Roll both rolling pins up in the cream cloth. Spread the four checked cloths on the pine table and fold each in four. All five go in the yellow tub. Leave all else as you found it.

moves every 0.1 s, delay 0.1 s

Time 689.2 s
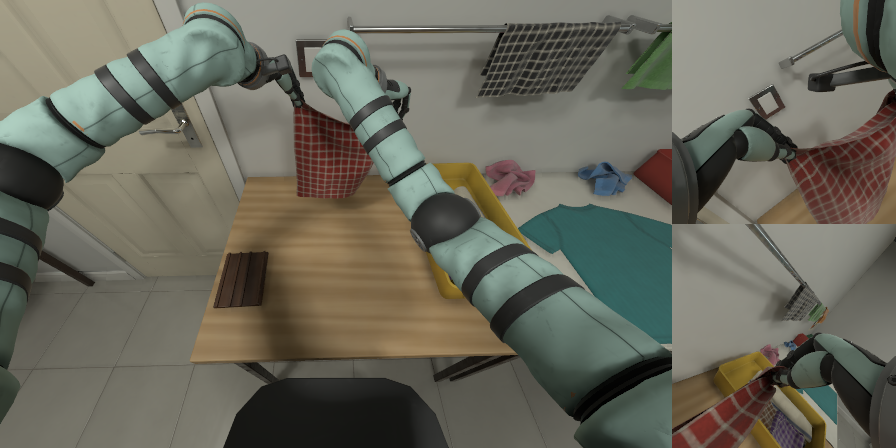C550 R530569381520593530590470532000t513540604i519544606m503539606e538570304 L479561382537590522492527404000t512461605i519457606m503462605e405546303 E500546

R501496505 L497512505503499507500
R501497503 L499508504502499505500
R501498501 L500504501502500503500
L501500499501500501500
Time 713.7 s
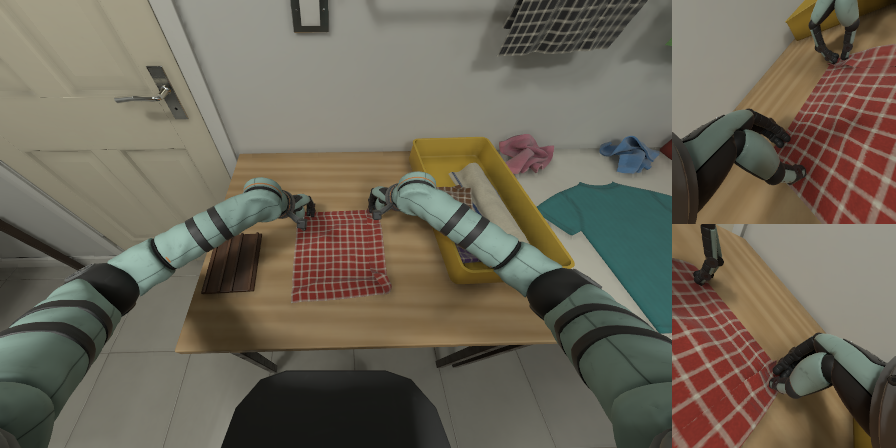C553 R526636360489599501474496596004t513531604i518548605m504548605e589596283 L479636352513599496465501406037t513486605i517436606m504435605e407594286 E500546

R512503502
R510502501m499502501
hold
hold
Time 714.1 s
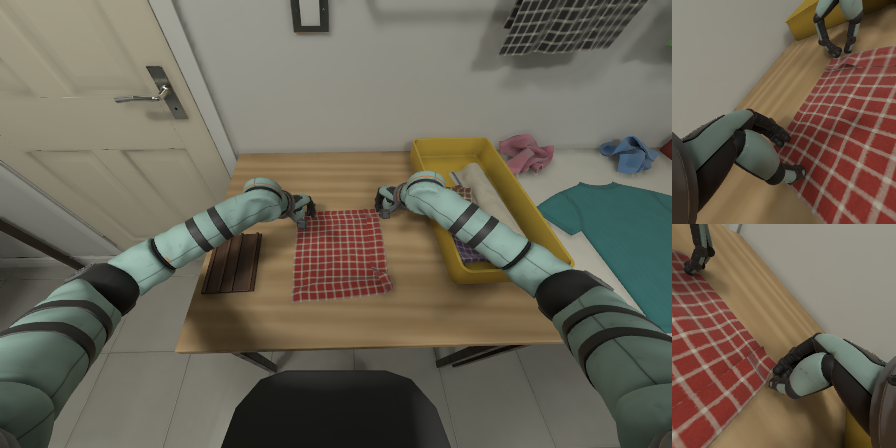C553 R531636360489599501474496596005t512530604i518548605m503549605e591596282 L479636352513599496465501406038t513486605i517436606m504435605e407594286 E500546

R501502499t501500500m500502502
Lm499498502
Rm500501502
R503500499
R504498499
R505494500
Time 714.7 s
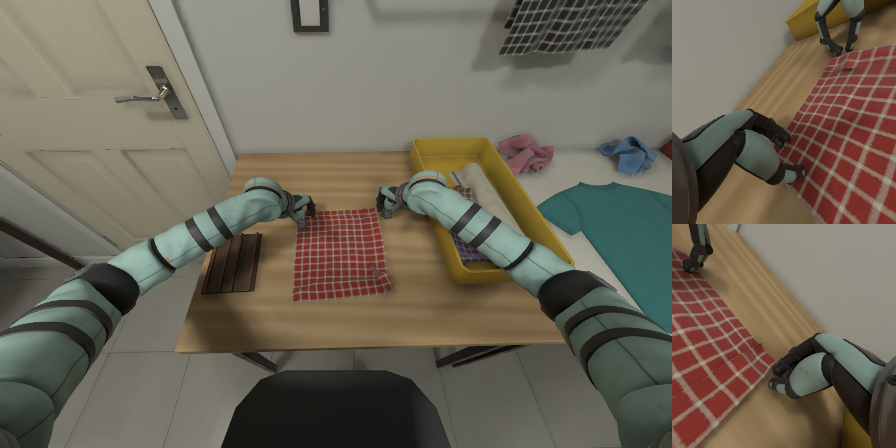C553 R532636360490599501474496596005t513530604i518548605m503548606e592595281 L479636352513599496465501406037t513486605i517436606m504435605e407594286 E500546

R506489499m500501500 L500503499
R505485497m500499499
R504482495
R503484494m500499499
